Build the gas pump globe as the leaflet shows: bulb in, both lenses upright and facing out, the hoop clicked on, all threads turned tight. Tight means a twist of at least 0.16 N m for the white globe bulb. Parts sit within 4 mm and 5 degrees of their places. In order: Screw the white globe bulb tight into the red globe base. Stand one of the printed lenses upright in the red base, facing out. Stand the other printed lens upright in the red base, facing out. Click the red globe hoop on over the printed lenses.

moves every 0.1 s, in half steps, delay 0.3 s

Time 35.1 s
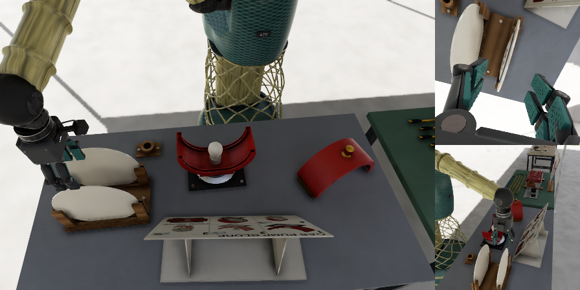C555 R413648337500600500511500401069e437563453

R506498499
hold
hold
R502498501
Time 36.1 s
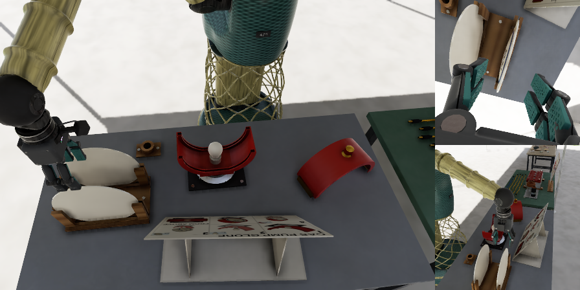C555 R414649337500600500511500401068e438563452

R500556503e489518489
R502536501
R502516501
hold
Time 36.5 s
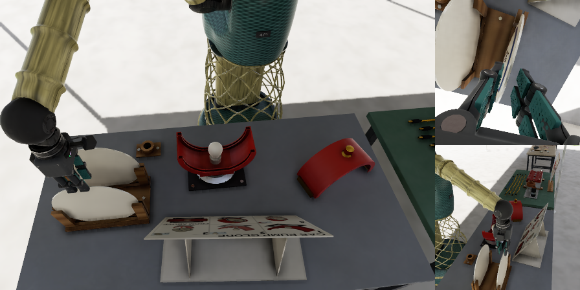C555 R413663338500600500511500401024e436567450

hold
R502498501500500500476
hold
hold
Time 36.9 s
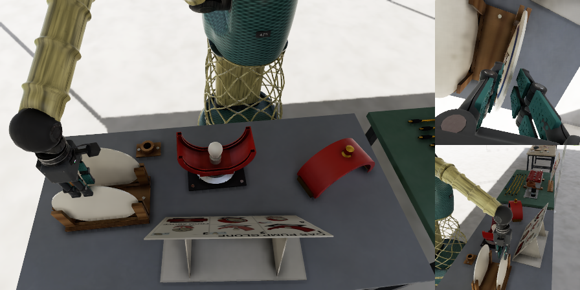C555 R413668338500600500511500401024e435568449

hold
hold
R502498501500500500500
hold
